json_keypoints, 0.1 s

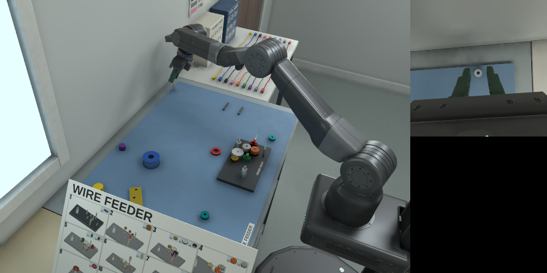R 832 -311 923, 37 1 -93, 1 -100 0, 28. Base. Camera 253 843 1688, 26 -72 -64, -92 -39 7
{"arm": {"points": [787.4, -312.1, 1034.1, 831.5, -287.1, 922.7, 831.9, -335.3, 922.5]}, "base": [0.0, 0.0, 0.000]}

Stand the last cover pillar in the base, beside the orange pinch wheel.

{"arm": {"points": [786.7, -311.3, 1024.6, 831.7, -286.6, 913.4, 832.1, -334.8, 913.4]}, "base": [0.1, -0.1, 0.000]}
